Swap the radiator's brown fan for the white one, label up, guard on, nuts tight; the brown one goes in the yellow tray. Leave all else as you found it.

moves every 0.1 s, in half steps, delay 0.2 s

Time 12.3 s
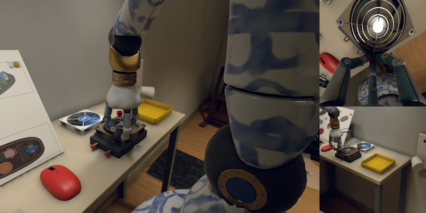C522 R482567356500600500600500502015t500486646i514508646m487507646e521452307

R502498501500382500500t500508496i490492494m511495494
R502500501498382499500t500510496i488491493m512495493
R500500500498382499500t500510495m513494493
R500498500500382500500m513495493
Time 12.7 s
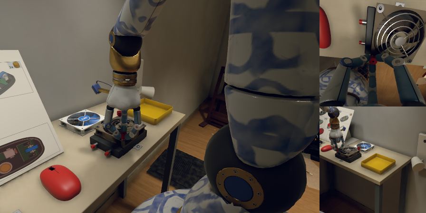C522 R482567356500600500563500578014t500486646i513508646m487507646e521452307

R500498500500382500500
R499500502500380500500i488491492e507500508
R499500502500380500500
R497498501500382500500
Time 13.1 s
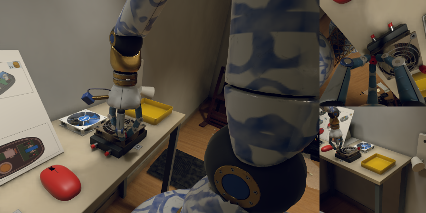C522 R482567356500600500479500598014t500486646i513508646m487507646e522452308

R498498499501382498500
R498498499501382498500
R498498499500380500500
R498498499498382499500
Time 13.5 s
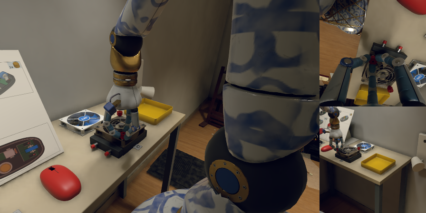C522 R482567356500600501410499545014t500486646i513508646m487507646e523452308

R498498499499380497500
R498498499500382500500
R499498497500380500500
R499498497500382500500i489491493m513497493
